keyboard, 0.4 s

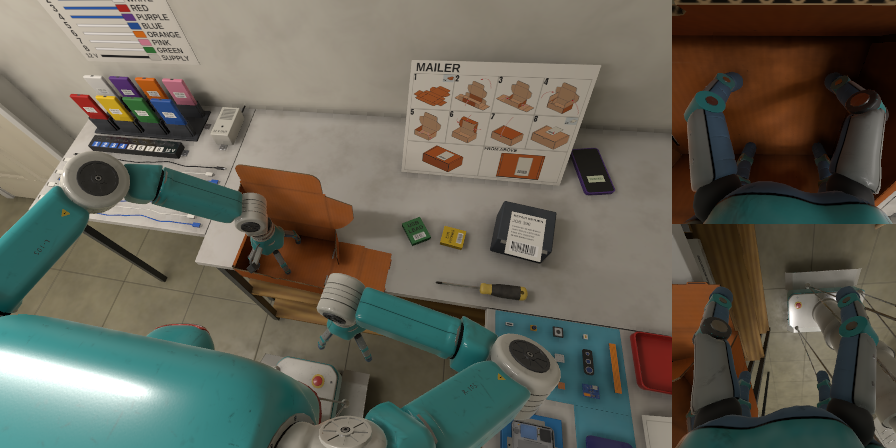R -72 819 185, -2 100 0, -86 -2 -51, 126, tips 0 -72 124, 73 0 123, 0 72 123, -73 0 123. L -270 879 402, 1 100 0, -86 1 -50, 109, tips 0 61 123, 62 0 123, 0 -61 123, -62 0 123. Base. Camera 1653, -11 87 48, 99 13 0

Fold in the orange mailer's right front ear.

R> d9 f34 w11
